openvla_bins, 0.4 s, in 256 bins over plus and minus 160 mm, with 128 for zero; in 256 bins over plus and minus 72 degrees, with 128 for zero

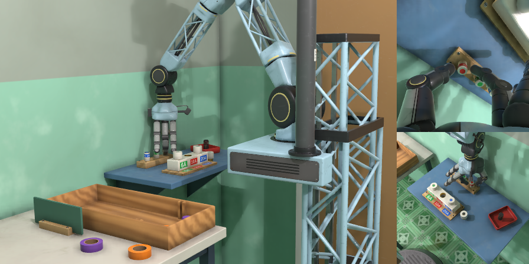R -128 57 2069, 1 99 16, 6 16 -99, 31, tips 0 -29 176, 30 124 157, 0 26 178, -30 125 157. Base. Camera 444, -2 -99 -16

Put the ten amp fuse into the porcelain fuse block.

128 130 128 128 128 128 29 128 133 128 128 128 128 128 123 128 128 128 128 128 128 128
